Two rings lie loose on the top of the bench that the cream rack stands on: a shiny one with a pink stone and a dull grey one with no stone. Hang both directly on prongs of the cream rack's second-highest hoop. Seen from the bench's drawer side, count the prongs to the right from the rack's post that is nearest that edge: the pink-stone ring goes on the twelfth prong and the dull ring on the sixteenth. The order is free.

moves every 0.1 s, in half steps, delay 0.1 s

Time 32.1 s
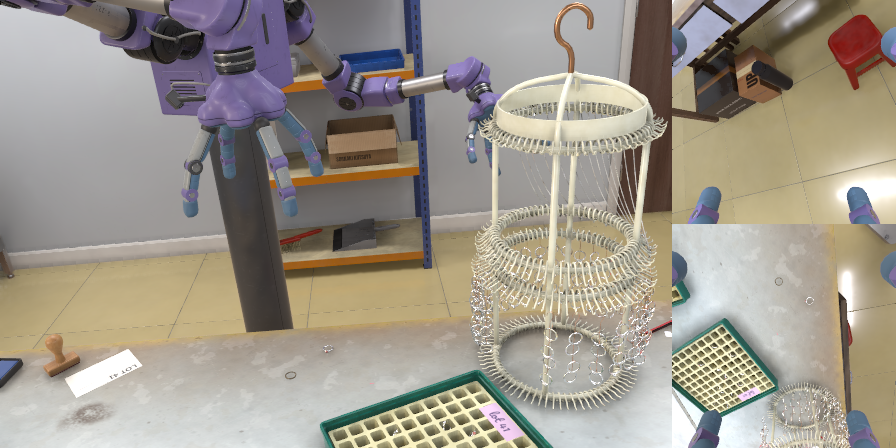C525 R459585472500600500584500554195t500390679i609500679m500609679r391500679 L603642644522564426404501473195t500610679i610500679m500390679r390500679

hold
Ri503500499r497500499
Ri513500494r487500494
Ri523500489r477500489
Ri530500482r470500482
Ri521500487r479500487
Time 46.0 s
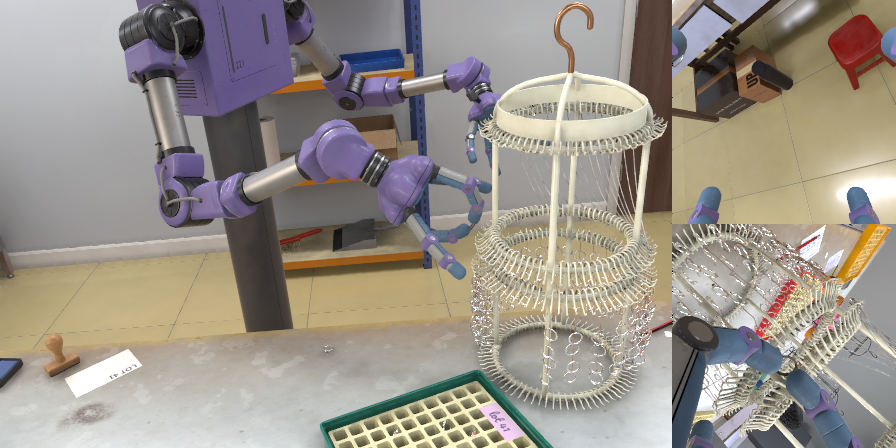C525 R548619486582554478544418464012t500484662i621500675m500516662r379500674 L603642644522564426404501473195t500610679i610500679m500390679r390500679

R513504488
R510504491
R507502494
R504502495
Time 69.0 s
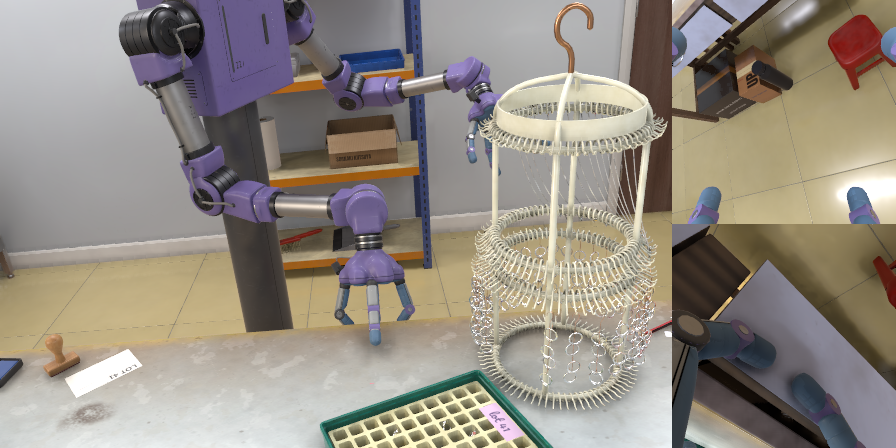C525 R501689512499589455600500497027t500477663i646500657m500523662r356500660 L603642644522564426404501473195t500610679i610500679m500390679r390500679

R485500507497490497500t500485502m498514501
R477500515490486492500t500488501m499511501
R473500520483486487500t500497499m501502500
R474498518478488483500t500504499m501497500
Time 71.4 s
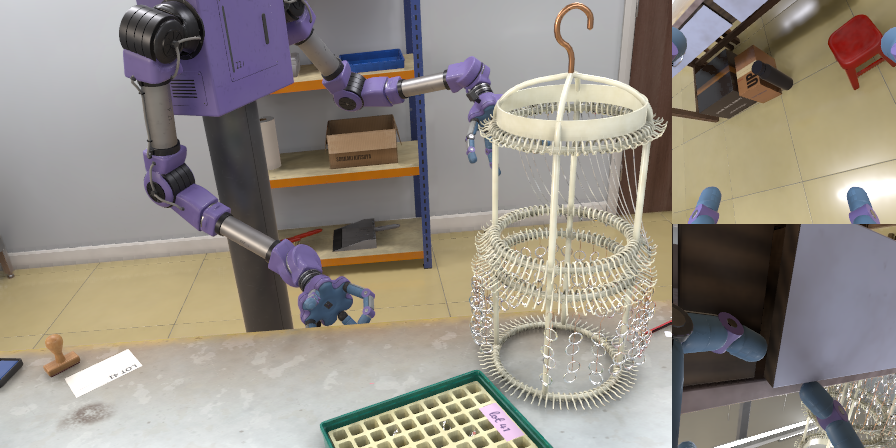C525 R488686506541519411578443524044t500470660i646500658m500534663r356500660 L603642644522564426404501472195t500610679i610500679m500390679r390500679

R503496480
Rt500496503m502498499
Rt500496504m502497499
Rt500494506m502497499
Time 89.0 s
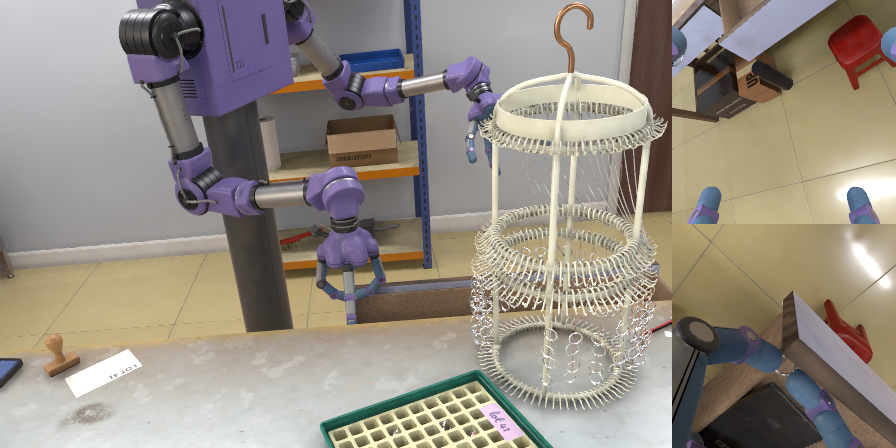C525 R489687546500600499600500497012t500484664i634500666m500516662r364500666 L603642644522564426404501473195t500610679i610500679m500390679r390500679

Ri493500505
Ri493500504
R504504501i493500504
R504502501i493500504r504500502
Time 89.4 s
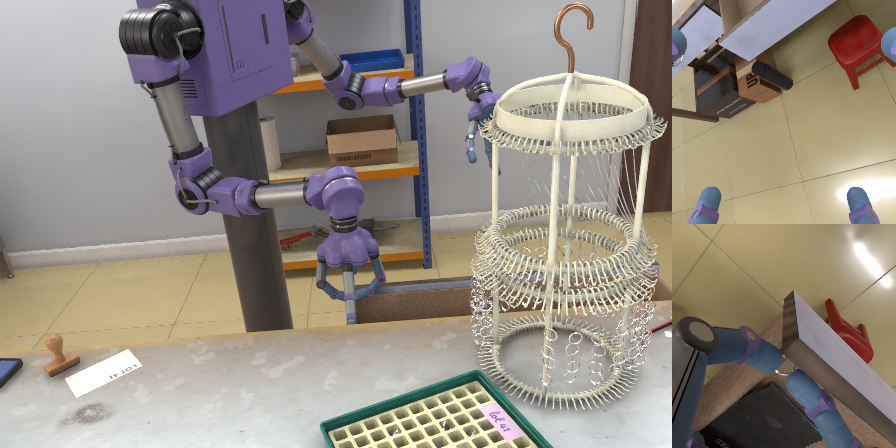C525 R489687546500600499600500497012t500484664i626500672m501516662r364500666 L603642644522564426404501473195t500610679i610500679m500390679r390500679

R502500501
R501498503
R503496503
R503496503
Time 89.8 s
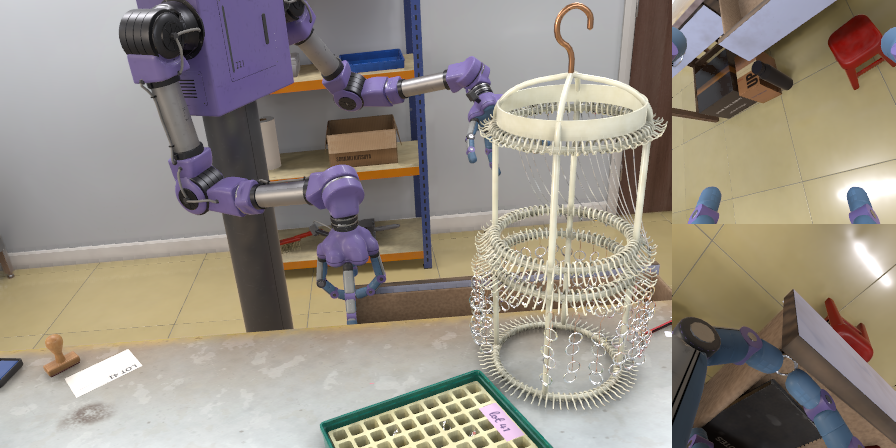C525 R490686546500600499600500497011t500485663i621500674m500516662r370500670 L603642644522564426404501473195t500610679i610500679m500390679r390500679

R506494502
R509492499
R514490497
R517486496
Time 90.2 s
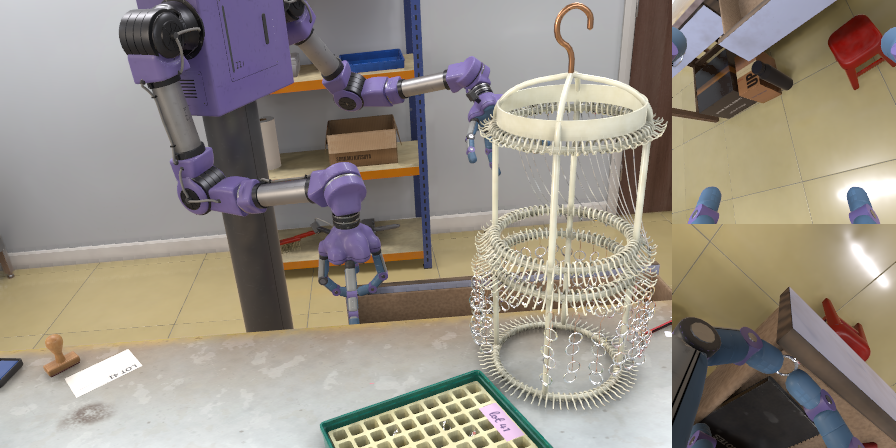C525 R492684546500600500600500497011t500485663i621500675m500516662r374500673 L603642644522564426404501473195t500610679i610500679m500390679r390500679

R518486496
R518488496
R514492497
hold
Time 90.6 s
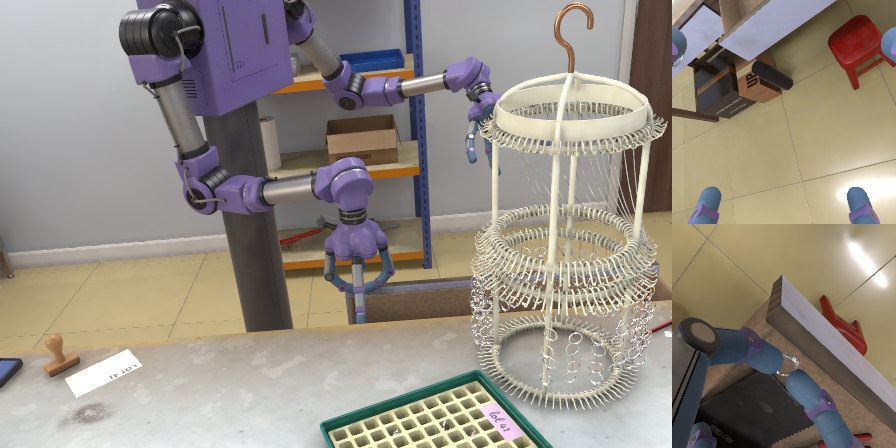C525 R495682545500600500600500497011t500485663i621500675m500516662r374500673 L603642644522564426404501473195t500610679i610500679m500390679r390500679

R502498501
hold
hold
R501494498
R502486494
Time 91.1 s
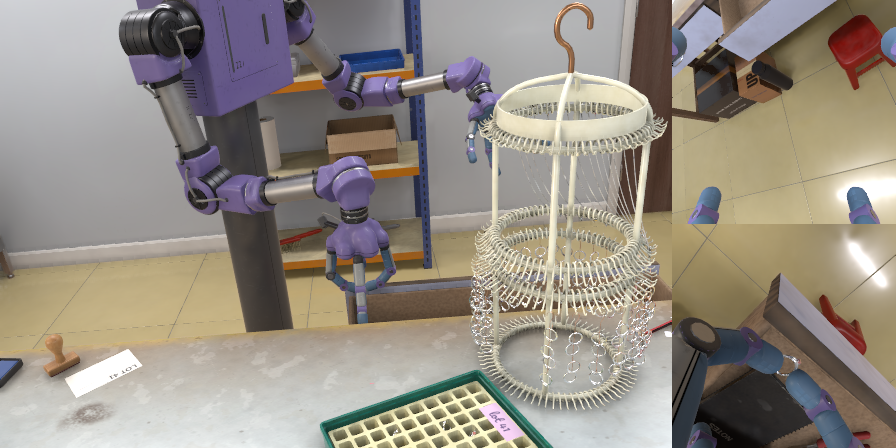C525 R495681545500600500600500497011t500485663i621500675m500516662r374500673 L603642644522564426404501473195t500610679i610500679m500390679r390500679

R506472489t500503498m499496497
R511458483
R518446475
R525438467
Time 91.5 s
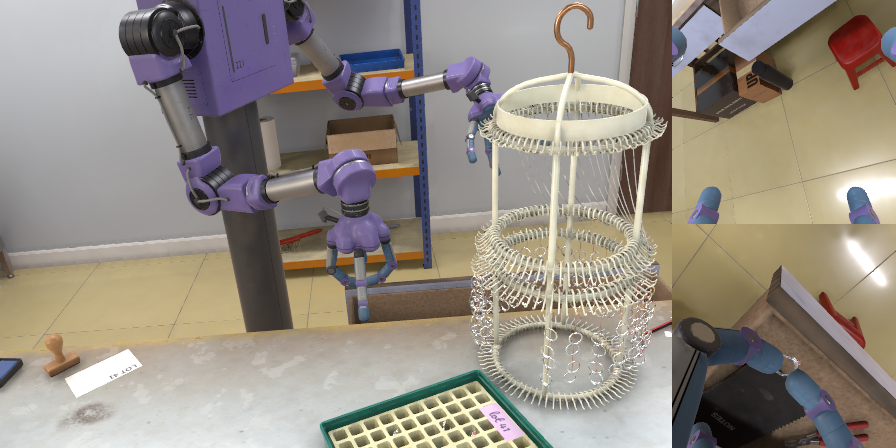C525 R497675542500600500600500497011t500485663i621500675m500516662r374500673 L603642644522564426404501473195t500610679i610500679m500390679r390500679

R531436464
R533438463498500499500
R534440461495504496500
R534442460491508490500
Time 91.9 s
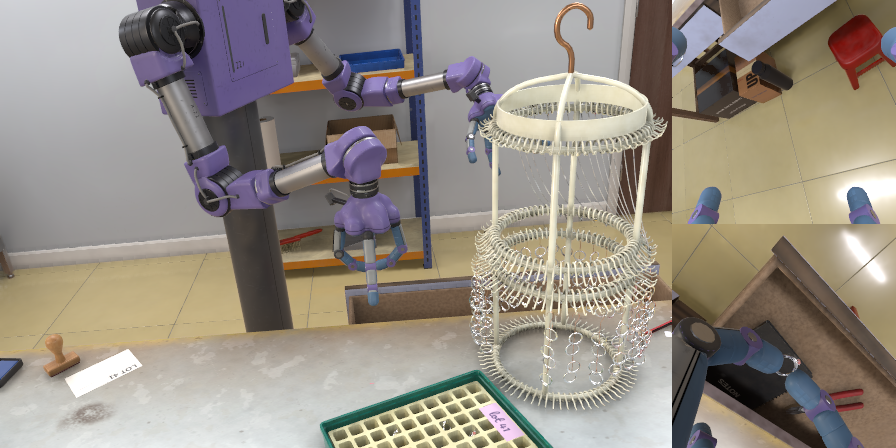C525 R505659534502600498600498496011t500485663i621500675m500516662r374500673 L603642644522564426404501472195t500610679i610500679m500390679r390500679

R536446462485512484500
R534448466482514480500
R534450466481516478500
R537452465481516478500
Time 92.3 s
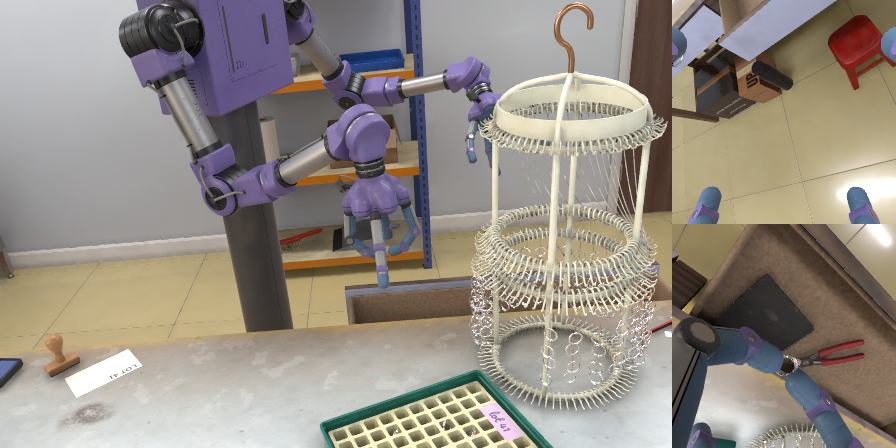C525 R512649526512598488598486488011t500485663i621500675m500516662r374500673 L603642644522564426404501473195t500610679i610500679m500390679r390500679

R537454465481516476500
R539456465479516475500
R539458465480516473500
R541458466482514474500
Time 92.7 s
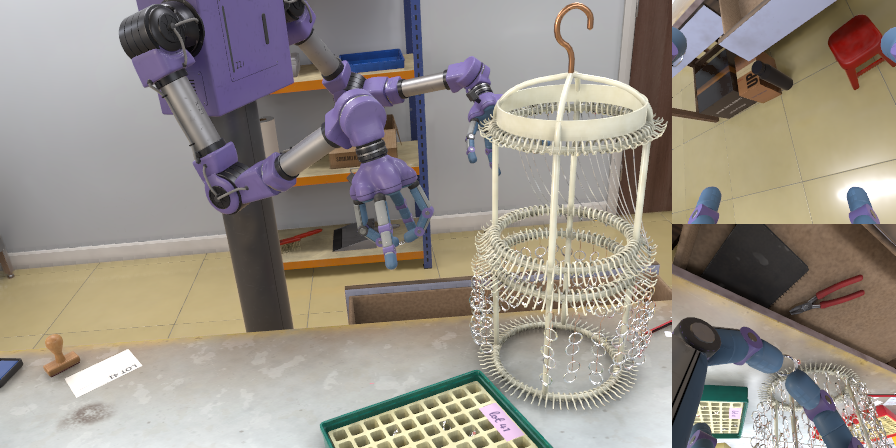C525 R522638517528591470591465479011t500485663i621500675m500516662r374500673 L603642644522564426404501473195t500610679i610500679m500390679r390500679

R541460466483514472500
R542462467483514472500
R542464467483514472500
R545464466485512471500
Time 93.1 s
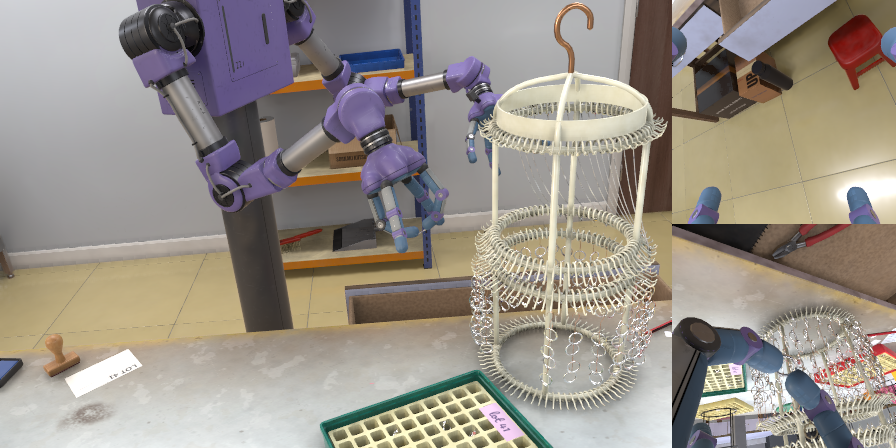C525 R531629509541580456580445475011t500485663i621500675m500516662r374500673 L603642644522564426404501473195t500610679i610500679m500390679r390500679

R549466465485512471500
R553468467485512471500
R558472466488508476500
R561474468490506481500
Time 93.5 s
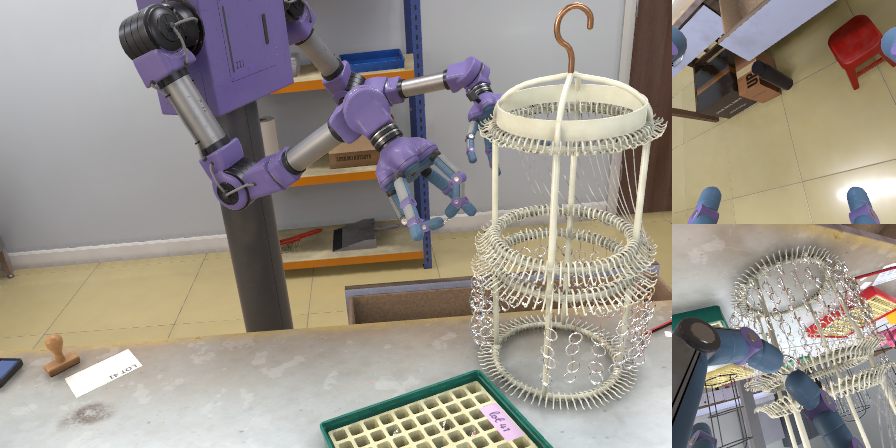C525 R541622502551568447567430475011t500485663i621500675m500516662r374500673 L603642644522564426404501472195t500610679i610500679m500390679r390500679

R563480470493504489500
R557488479498502495500
R540494485
R522500493
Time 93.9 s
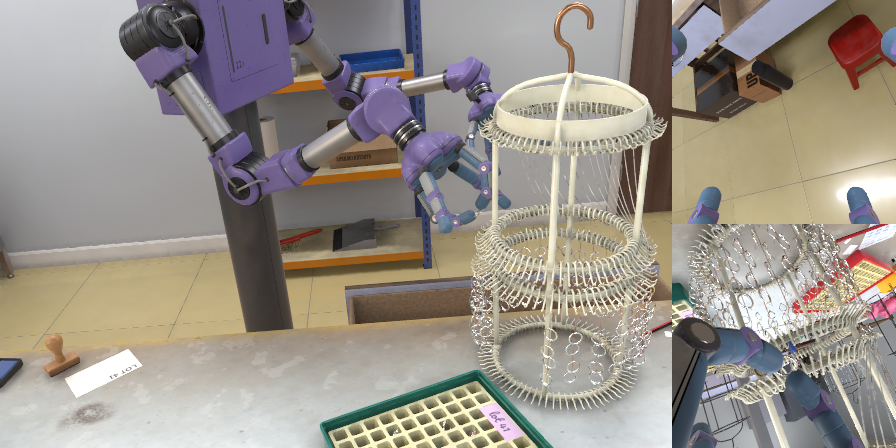C525 R555618496554562443561425475011t500485663i621500675m500516662r374500673 L603642644522564426404501472195t500610679i610500679m500390679r390500679

R510502497
hold
R500500500
hold
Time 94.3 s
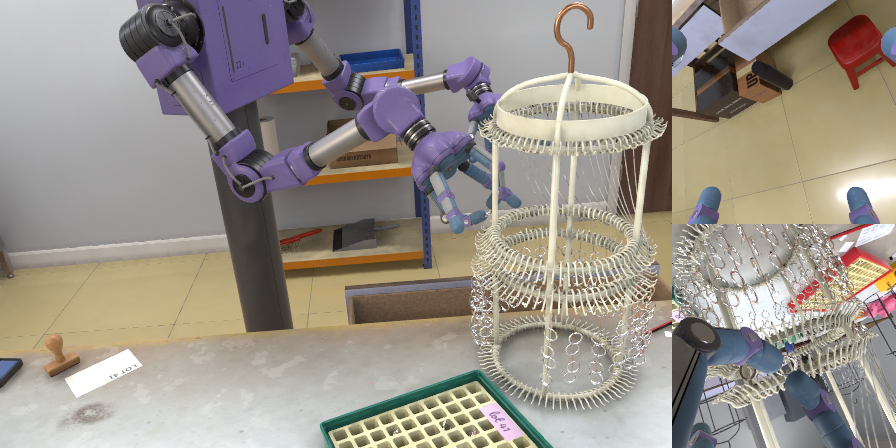C525 R556618496554562443561425475011t500485663i621500675m500516662r374500673 L603642644522564426404501473195t500610679i610500679m500390679r390500679

hold
R503500499
R506498496501498503500m501496497
R510496491504496506500
R512498485508494507500
R510502485506496507500
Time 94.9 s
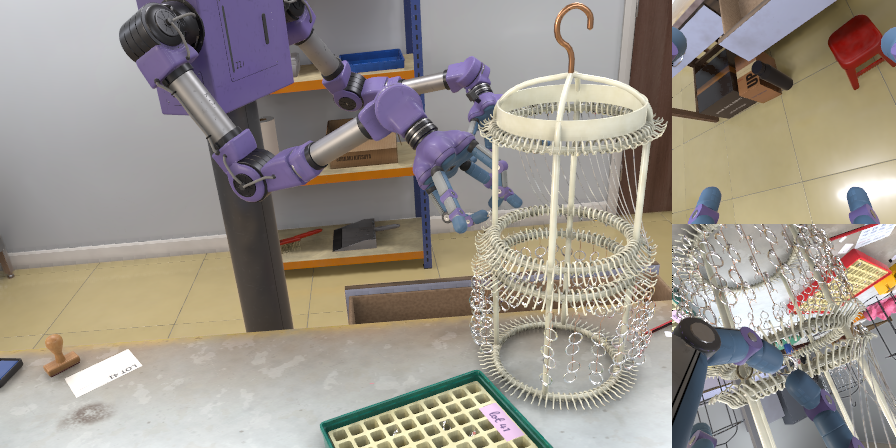C525 R557618494553565445564427475011t500485663i621500675m501516661r374500673 L603642644522564426404501473195t500610679i610500679m500390679r390500679

R508504484
R508504490
R505504493
R502504494
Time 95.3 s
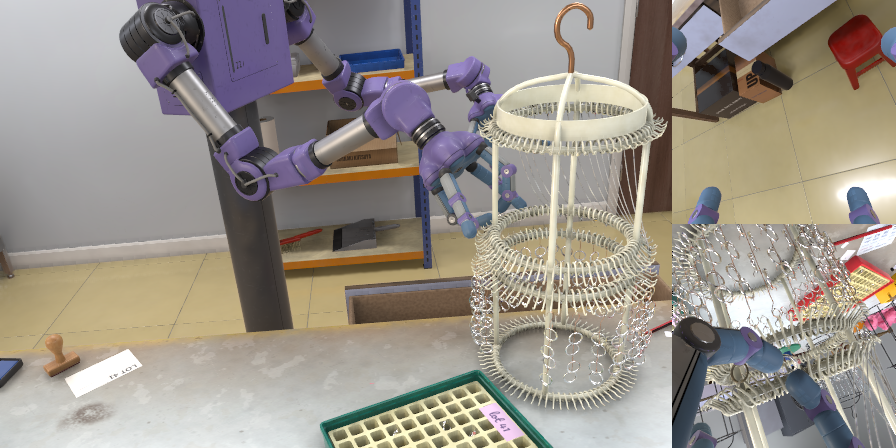C525 R559618492552567447565429475011t500485663i621500675m501516661r374500673 L603642644522564426404501473195t500610679i610500679m500390679r390500679

R502504494
R501504496
R501502498
R501502498
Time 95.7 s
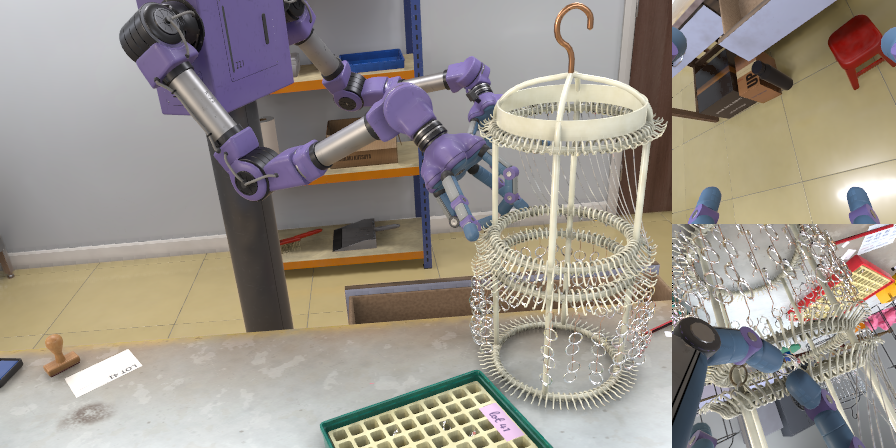C525 R559619491553567447565429475011t500485664i621500675m501515661r374500673 L603642644522564426404501473195t500610679i610500679m500390679r390500679

hold
Rm499497499
hold
Rt500503498m499498499r495500497
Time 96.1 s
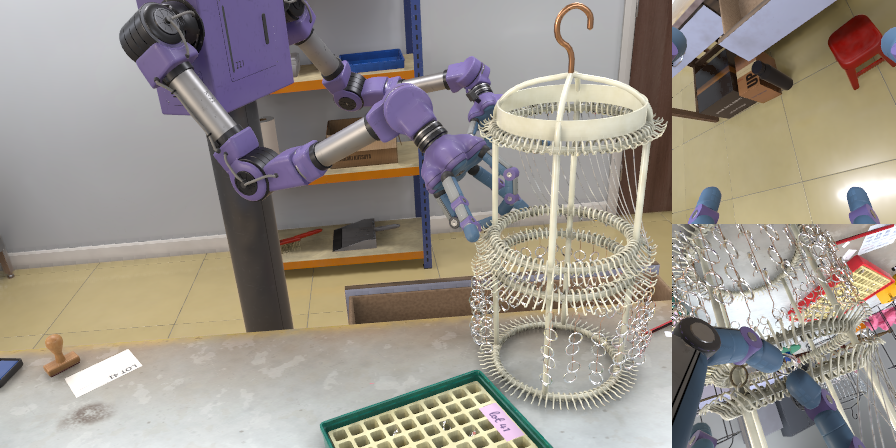C525 R559619491552567447565429475011t500485664i621500675m501515661r374500673 L603642644522564426404501473195t500610679i610500679m500390679r390500679

Rt500501499m500499499r498500499
Rt500499500m500501500r499500500
Rt500497500m500504500
Rt500494500m500506500r501500501
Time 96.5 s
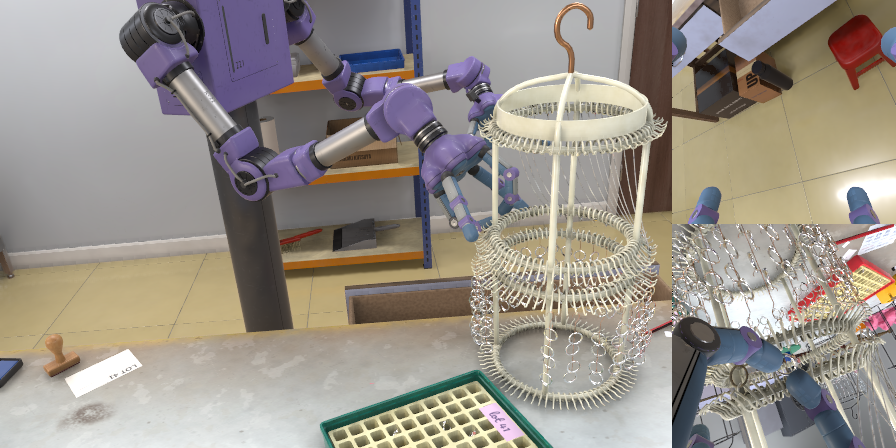C525 R560619491553567447565429475012t500484664i621500675m501516661r373500672 L603642644522564426404501473195t500610679i610500679m500390679r390500679

Rt500493500i512500493m499505501r491500494
Rt500495499i516500490r487500491
Rt500498499i516500489m499502501r490500493
Ri513500491r494500495
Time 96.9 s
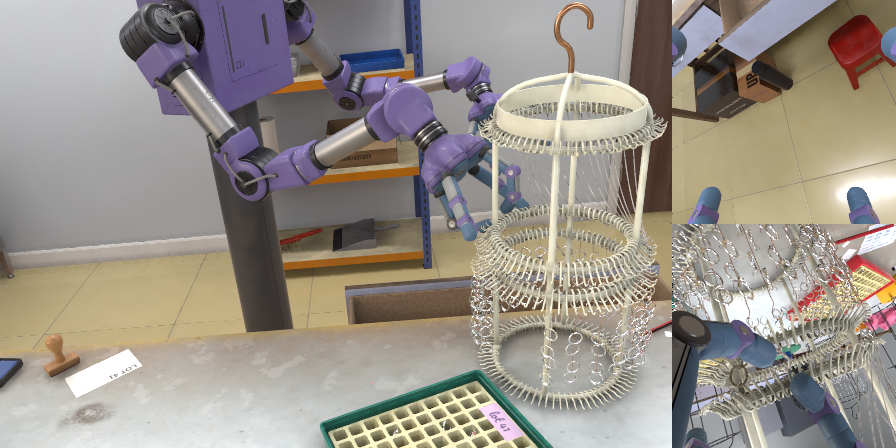C525 R560619491552567447565429475024t500477663i633500667m500521662r364500666 L603642644522564426404501473195t500610679i610500679m500390679r390500679

Ri509500493m500501501r494500495
Ri506500495m500501501r493500494
Rr494500495
Ri503500497
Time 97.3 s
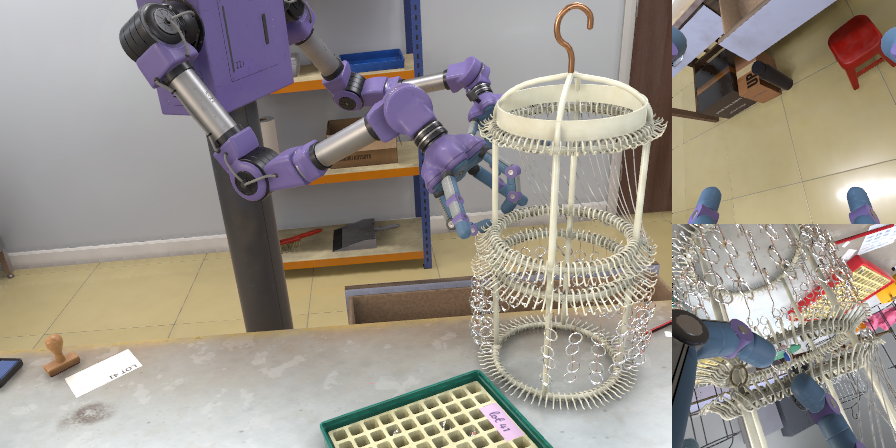C525 R560619491552567447565429475026t500477663i642500661m500522663r356500659 L603642644522564426404501473195t500610679i610500679m500390679r390500679

hold
R497500503
R491498507i503500497
R482494514i503500497
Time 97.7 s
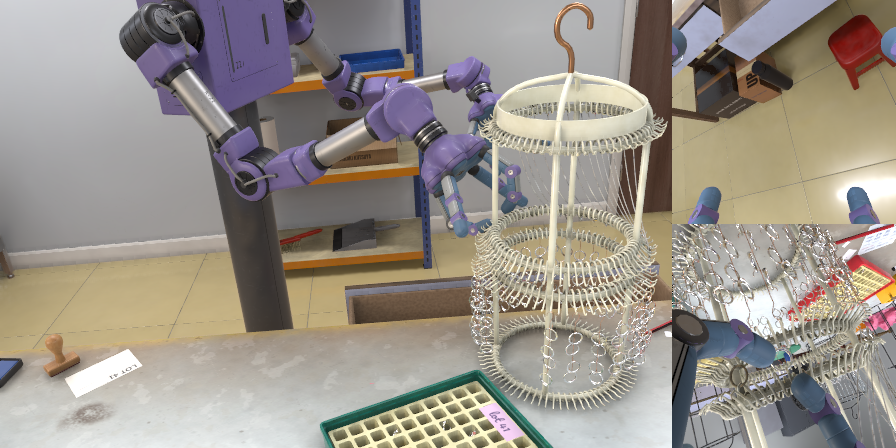C525 R559619491552567447565429475026t500477663i640500663m500522663r354500658 L603642644522564426404501473195t500610679i610500679m500390679r390500679

R471490521i503500497
R453496527i507500494
R438504534502498501500
R428520543502494501500i507500493
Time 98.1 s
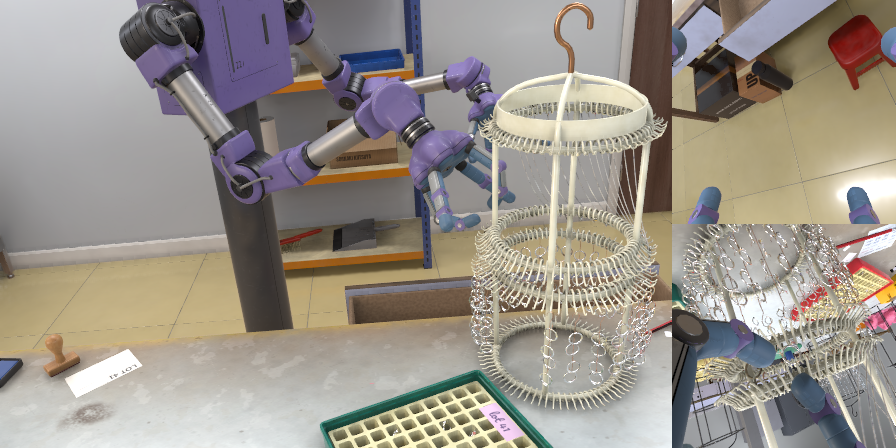C525 R549618497553567448565429475026t500477663i643500660m500522663r354500658 L603642644522564426404501473195t500610679i610500679m500390679r390500679

R425534551504490501500i503500497
R425544557506486500500i502500498
R428548560508482501500i503500498
R431554564508478501500i504500496
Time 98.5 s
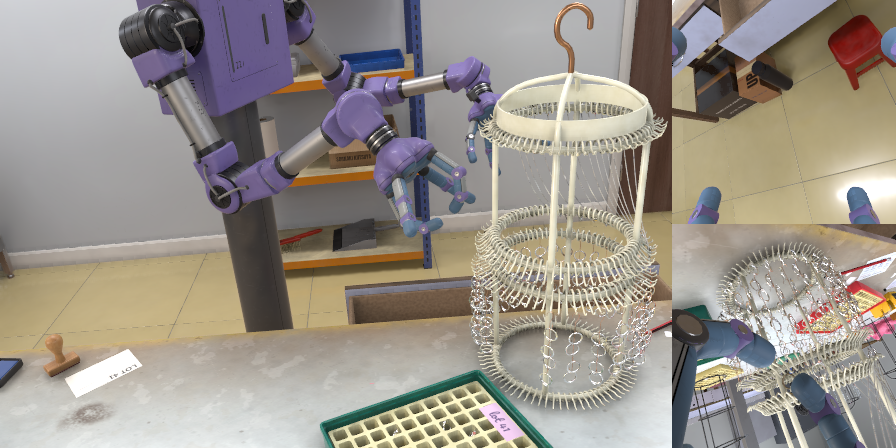C525 R535625508557568454567429478026t500477663i643500660m500522663r354500658 L603642644522564426404501473195t500610679i610500679m500390679r390500679

R436556563508478501500i502500498
R439558565506478500500
R441558565507476498500
R443560566509476499500
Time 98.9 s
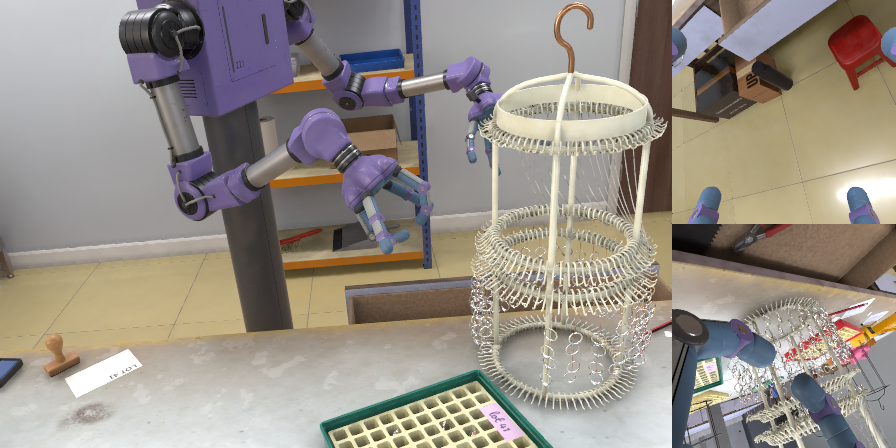C525 R520639524564570469570430487026t500477663i646500657m500522663r354500658 L603642644522564426404501473195t500610679i610500679m500390679r390500679

R444562564509478499500
R447564566507478498500
R447568566508478497500
R450568565508480497500
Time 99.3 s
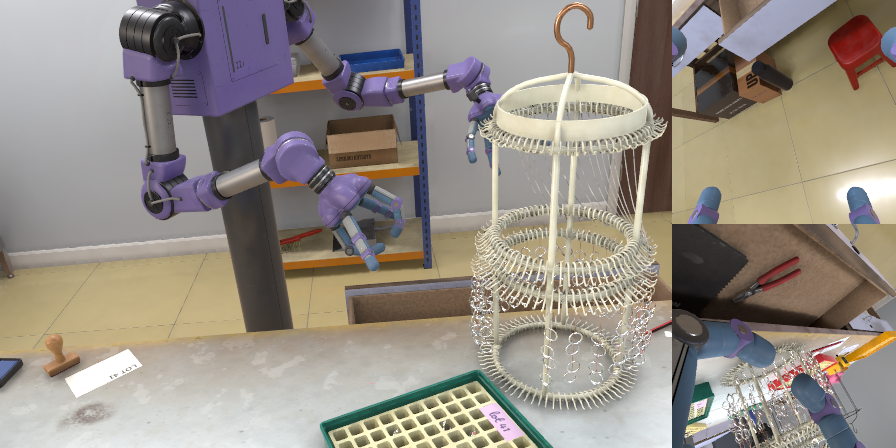C525 R510650536568571481571430494026t500477663i646500657m500522663r354500658 L603642644522564426404501473195t500610679i610500679m500390679r390500679

R451572563505484498500
R456576560
R460580560502496501500
R467582554
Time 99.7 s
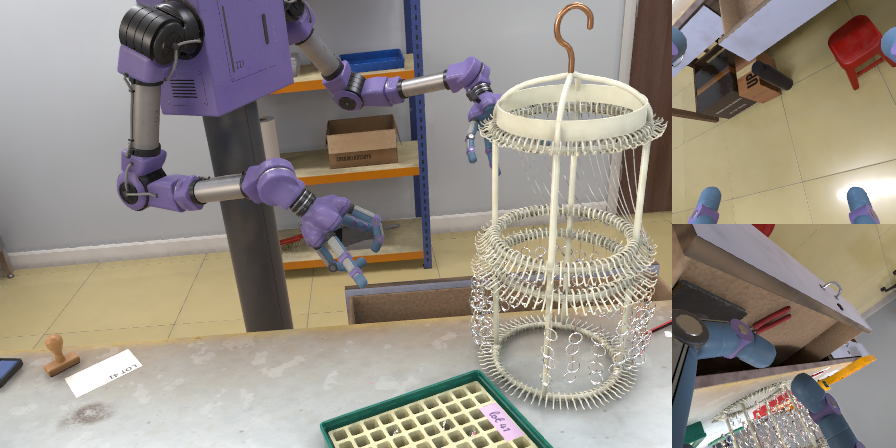C525 R500666550570570489570429498026t500477663i646500657m500522663r354500658 L603642644522564426404501473195t500610679i610500679m500390679r390500679

R475584544
R486570527
R497550514
R500526500
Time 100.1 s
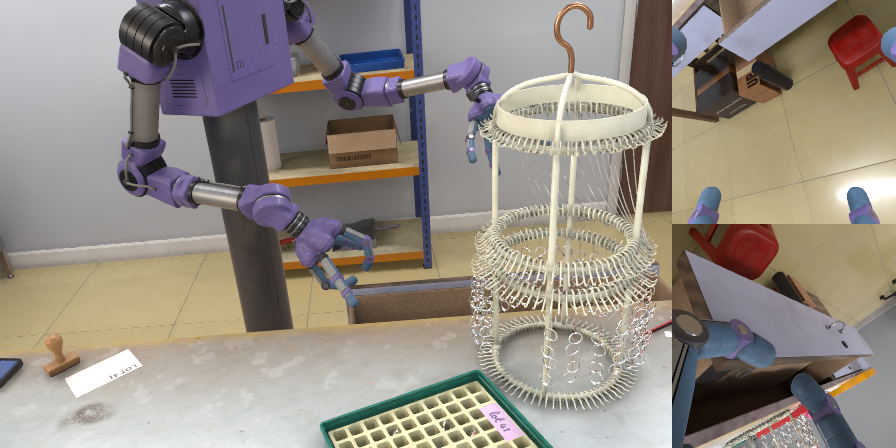C525 R496682558570570490571429499026t500477663i646500657m500522663r354500658 L603642644522564426404501473195t500610679i610500679m500390679r390500679

R501508492
R499500487498502499500
R500498483496504499500
R499500474494508500500
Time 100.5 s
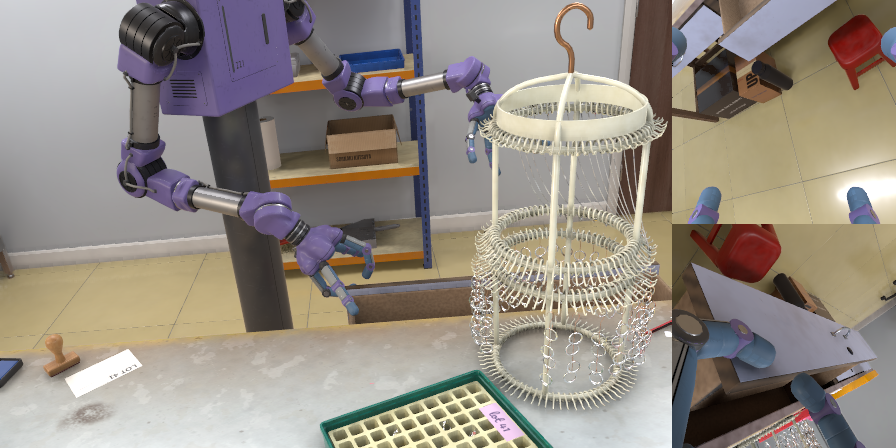C525 R496684556571570489570429498026t500477663i646500657m500522663r354500658 L603642644522564426404501473195t500610679i610500679m500390679r390500679

R500500466489512502500
R500498455482514502500
R501498447480516501500
R500498442478518500500
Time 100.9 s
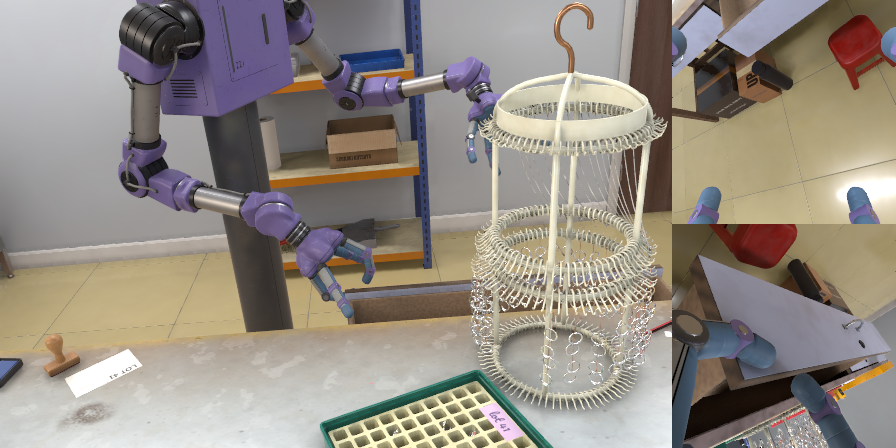C525 R495684547568569474571429498025t500477662i646500657m500522663r354500658 L603642644522564426404501473195t500610679i610500679m500390679r390500679

R498498442478520500500
R498498442478520500500t500500501
R498498442478520500500
R500498442478520502500
